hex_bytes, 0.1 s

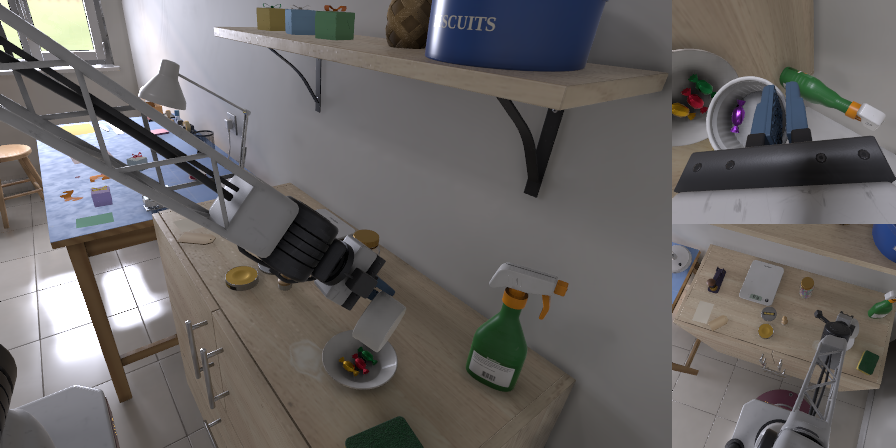R 89 409 520, 72 65 24, 55 -74 37, 8. Camera 544, 2 48 88, 100 -4 0

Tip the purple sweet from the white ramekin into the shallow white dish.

8027AD7FF81A7C5730FF0
